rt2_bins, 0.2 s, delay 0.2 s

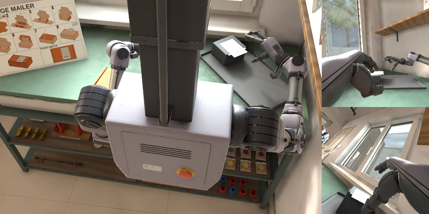R 666 -244 951, 53 67 -52, 41 34 85, 96, tips 15 -12 123, 26 105 125, 5 106 125, -11 40 66, -27 37 59. L 506 82 1006, 6 -78 -62, -73 38 -56, 44, tips 15 -17 124, 23 -76 125, 5 -76 125, -13 -77 122, -34 -78 109. Base. Camera -506 -83 1866, 64 14 -76, 19 -98 -2

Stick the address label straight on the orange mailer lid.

0 128 128 128 128 128 128 0 128 128 128 128 128 128 128 128 128 128 128 128 128 128 128 128 128 128 128 128 128 137 128 128 128 128 128 128 128 128 128 128 128 128 128 128 128 127 129 128
